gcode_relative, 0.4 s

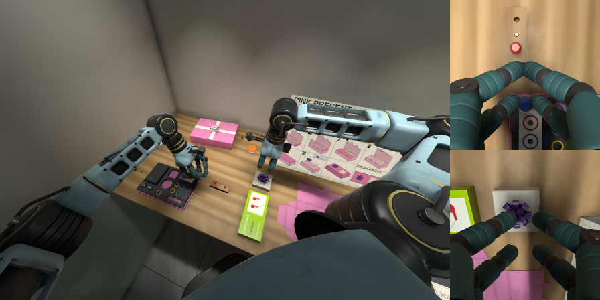R 338 -331 108, 0 1 -100, 64 -77 -1, 13, tips 19 -15 131, 19 14 131, -19 15 131, -19 -15 131. L 432 -105 86, -33 -29 -90, -65 76 0, 0, tips 19 5 131, 19 -8 131, -19 -14 131, -19 14 131. Base. Head -29 49. Camera 122 -39 565, 58 -32 -75, -48 -88 0

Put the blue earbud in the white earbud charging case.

T1 G91 G1 X0.0 Y0.0 Z0.0 A0.0 B0.0 C0.0 S12.9
T2 G91 G1 X28.6 Y31.1 Z-7.8
T2 M100 (index) 0.0 -1.1 0.4
